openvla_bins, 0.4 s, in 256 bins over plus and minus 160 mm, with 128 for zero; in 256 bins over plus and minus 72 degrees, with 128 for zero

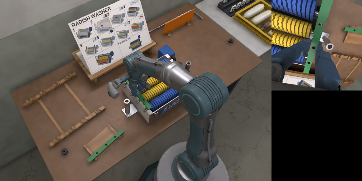R -4 13 1174, 0 52 85, -82 49 -30, 18. Base. Camera 1172, 0 -52 -86

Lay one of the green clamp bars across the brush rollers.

127 132 135 127 127 128 1 128 128 128
